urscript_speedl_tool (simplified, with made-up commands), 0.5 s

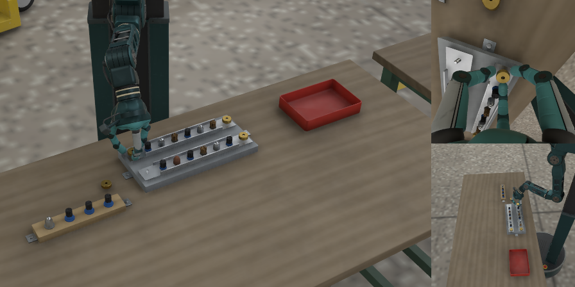R -171 1186 1441, 0 100 0, -38 0 93, 31, tips 0 -24 153, 21 12 153, -20 12 153. Base. Camera 1229, 2 63 78, 100 -4 0

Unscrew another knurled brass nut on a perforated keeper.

speedl(in_tool([0.000, 0.000, 0.002, 0.00, 0.00, 0.00]), a=5)
rq_move(247)
set_thumb([0.000, 0.026, -0.010])
set_index([-0.028, -0.015, -0.013])
set_middle([0.028, -0.017, -0.014])
set_base([0.000, 0.000, 0.000])
